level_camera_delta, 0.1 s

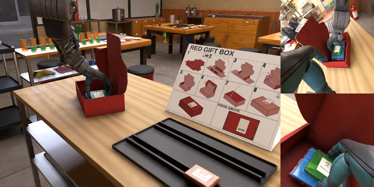R -195 396 1003, 0 100 -1, 93 0 37, 70, tips 15 7 124, 20 93 128, 4 91 125, -13 91 122. L -363 217 1177, 0 100 2, -84 -1 54, 96, tips 15 13 123, 24 -104 125, 6 -107 125, -10 -40 66. Base. Camera 1262, 0 37 93, 100 1 0

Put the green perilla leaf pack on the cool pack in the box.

R500502500500500501487t500502500i500500500m500499500 L500500500t500500500i501498499m500500500r500500500 B500500500
